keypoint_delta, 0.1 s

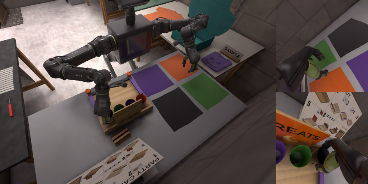R -157 630 271, -11 99 3, 7 4 -100, 54, tips 15 12 124, 23 81 125, 6 81 125, -10 43 56, -22 42 51. L 339 595 598, 0 100 0, -54 0 84, 40, tips 15 -19 125, 24 -74 125, 6 -75 125, -10 -41 66, -22 -39 60. Base. Camera 725, 1 83 56, 100 -1 0

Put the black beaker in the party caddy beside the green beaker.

R500505500502501485500500515t501509499i500496499m500495499r500500501l500500500 L500500500497500504502500496t500500500i500500500m500500500r500500500l500500500 B500500500
